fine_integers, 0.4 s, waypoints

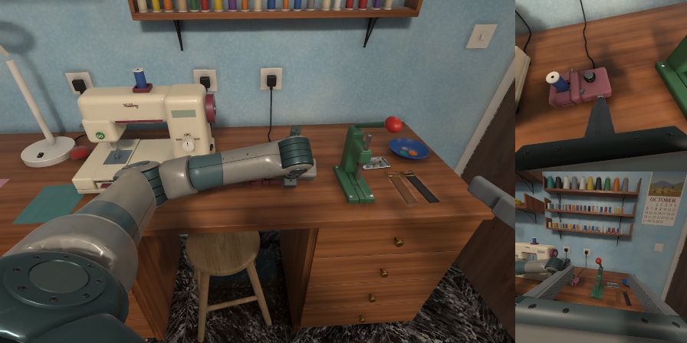R 583 -18 324, 61 79 -7, 79 -62 -5, 128. L 667 434 30, 46 40 -79, 66 -75 0, 0. Camera 120 58 573, 59 53 -61, 66 -75 0
58325,-1829,32442,-17547,-8005,-15891,12800,66711,43442,2968,-25989,-9817,-8860,0

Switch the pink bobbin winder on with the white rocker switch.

58342,-1819,32429,-17537,-8004,-15901,12800,64486,41260,6758,-26372,-9959,-8183,3700
